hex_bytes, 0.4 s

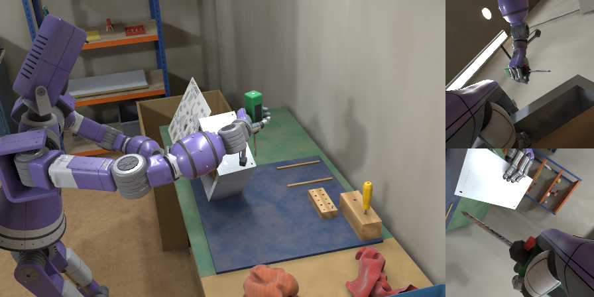R 95 699 1421, 85 7 52, -52 5 85, 0, tips 16 43 121, 21 62 122, 4 46 122, -11 53 118. L -76 870 1583, 98 2 22, -15 78 61, 9, tips 16 -31 124, 21 -55 125, 5 -54 125, -12 -54 120. Base. Camera 1999, -3 49 87, 100 6 0

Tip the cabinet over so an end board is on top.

800800800800800800FFF80080080080080080080080080080080080071E7F39ED7F37B950FFFF800800800800800800800800800800800800800800800
